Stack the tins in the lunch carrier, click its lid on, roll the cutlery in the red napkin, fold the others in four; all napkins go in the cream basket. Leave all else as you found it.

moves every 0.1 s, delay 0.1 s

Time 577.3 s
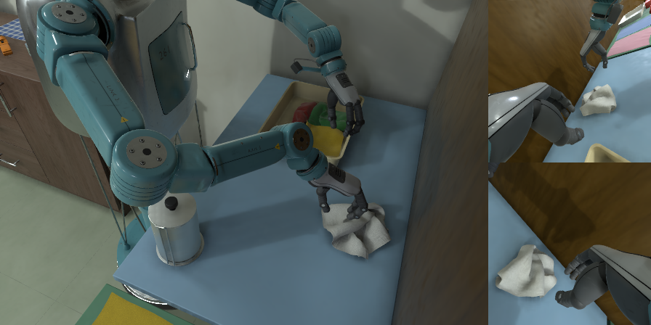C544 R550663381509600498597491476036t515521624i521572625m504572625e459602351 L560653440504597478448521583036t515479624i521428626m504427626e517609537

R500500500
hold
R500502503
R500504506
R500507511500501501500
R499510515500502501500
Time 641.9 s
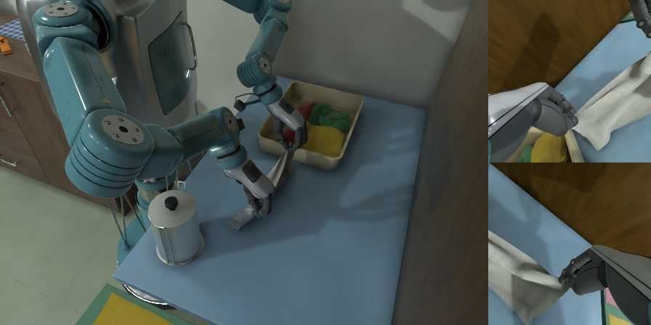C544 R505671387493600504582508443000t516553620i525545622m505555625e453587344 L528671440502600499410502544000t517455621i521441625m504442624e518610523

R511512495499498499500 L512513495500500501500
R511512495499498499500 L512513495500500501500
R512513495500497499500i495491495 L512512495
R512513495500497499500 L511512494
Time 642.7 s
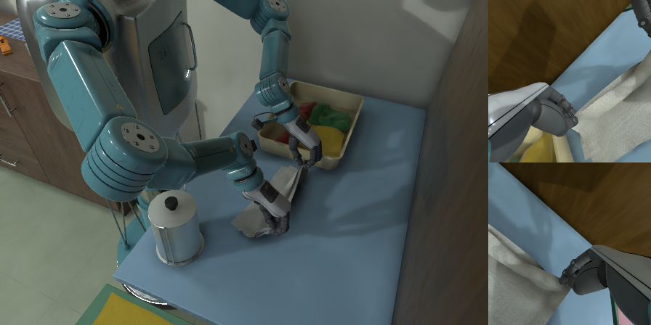C544 R515682383496600502586504449000t515553620i524543622m505556626e457592347 L538682435500600500410500544000t517455621i521441625m504442624e515614517

R511512494499498497500 L512512494
R510512494499498498500 L511511495500500501500
R511510495499497499500i499490495 L511511496
R511509496 L510509496500500501500
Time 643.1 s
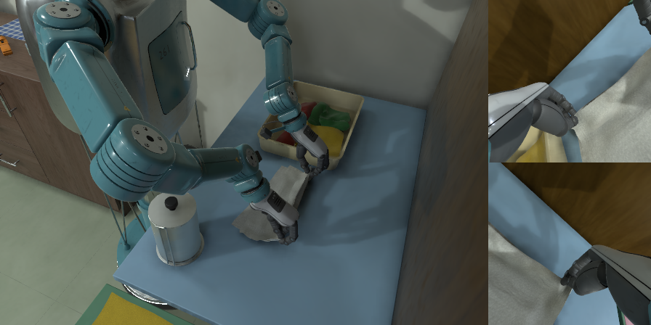C544 R520687381499600501588501453000t511554619i519545622m504559627e459594348 L543687433499600500410499544000t517455621i521441625m504442624e514615513

R509508495500498501500 L509508496
R508506497 L508506496501500501500
R507505497501498501500 L507505497
R505504498 L505503498500500501500
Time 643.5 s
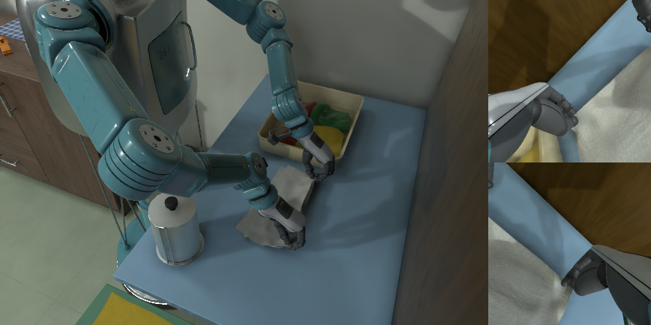C544 R523689379498600501589502455000t509554618i518544621m505559627e460595350 L546689432498600502410498544000t517455621i521441625m504442624e513615510

L503502498500500501500
R501500499
hold
R500500500
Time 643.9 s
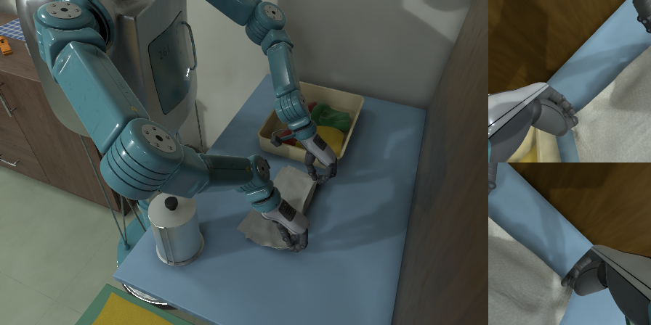C544 R524690379497600501589503455000t509554618i518544621m505559627e461596350 L547690431497600502410497544000t517455621i521441625m504442624e512615509

hold
Rt508512494i501492496
R500500500500499501500t507506498i501496498m500488494 Lt501483492i499516494
Rt506493503i501505501m500493496 Lm500506498
Rt505480506i501516504m499501498 Lt500490496i500512496m500504499
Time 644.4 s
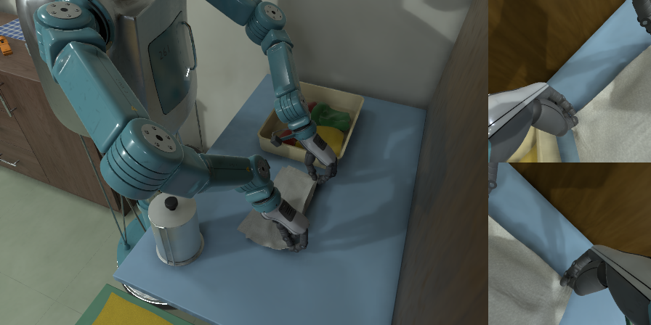C544 R524690379497600501590504456000t510554619i520544621m504559627e461595350 L547690431497600502410497544000t517455621i520441625m504442624e512615509

R501501500t505482506i501513504m500497498 Lt499502501i501504499m500499500
Rt506474506i501517504m500503498 Lt498514503i501495501m500494501
R502500499t507478505i500510503m500499498 L502500499t498512503i500498501m500497501
R504498498t502488501i500509501m500506500 L504499497t498515502i500493501m500494501
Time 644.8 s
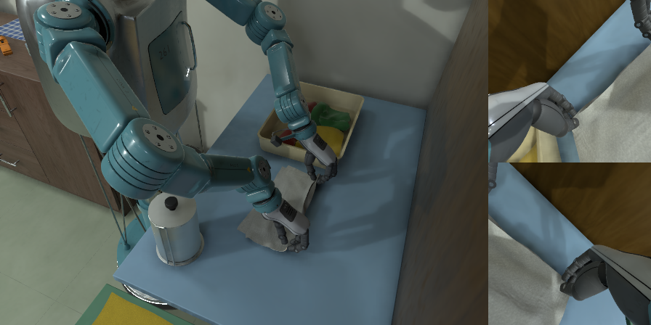C544 R524690378497600501590504456015t516530625i521560625m504560625e461596350 L548690431497600502410497544011t515465624i521439626m504438625e512615509

R506496497500500499500t499501499i500502500m500502500 L507497496499500499500t500505501i500498500m500499500e502495495
R508496496499500498500t498501499i500505500m500505500 L508496495t500504500i500496500m500497500
R508496496i500502500m500502500 L508496495499500498500t501500500i500499500m500499500
R507494497499499499500t500499500i500503500m500503500 L508494495499501498500t500502500i500498500m500497500
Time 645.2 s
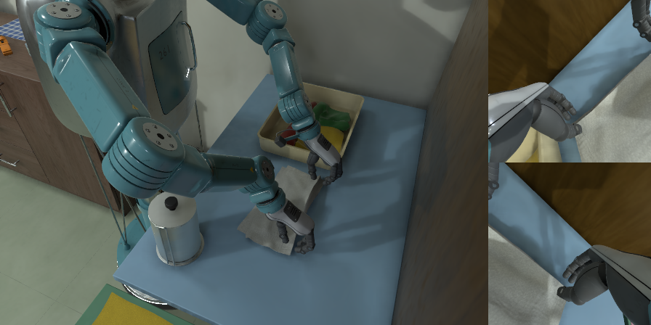C544 R527689377498600500590502456020t515529624i521564625m504564625e462595350 L551689429499600500410499544021t515471625i521435626m504436626e513614506

R506492498500497499500t500498500i500503500m500503500 L507492495499503498500t500501500m500499500
R502487500500493499500t500497500i500503500m500503500e498488495 L502487494499507499500t500503500i500497500m500497500
R498482502500489499500 L498482494499510499500t500502500i500499500m500499500
R496479503500486500500t500497500i500503500m500503500 L497479495499512498500t500504500i500496500m500496500
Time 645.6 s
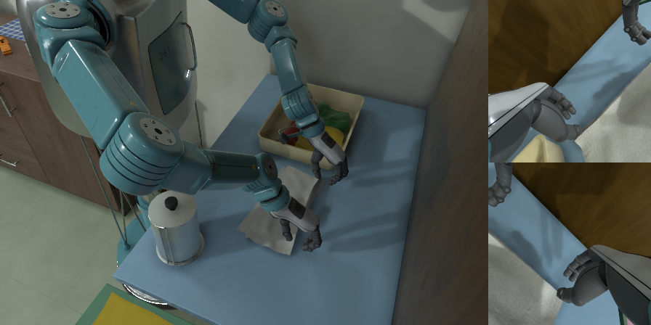C544 R529684377500600500593500463025t515527624i521567625m504567625e461592349 L552684427501600499414501551024t515473625i521434626m504433626e514612506

R495481503500485500500 L495480494499513498500t500501500i500499500m500499500
R494485505500485500500t500497500i500503500m500503500 L495485494500514499500t500504500i500496500m500496500
R493491507500485500500e489495493 L494490494500515499500t500501500i500499500m500499500
R492494509500484500500t500497500i500503500m500503500e491498495 L494494496500515499500t500504500i500497500m500497500
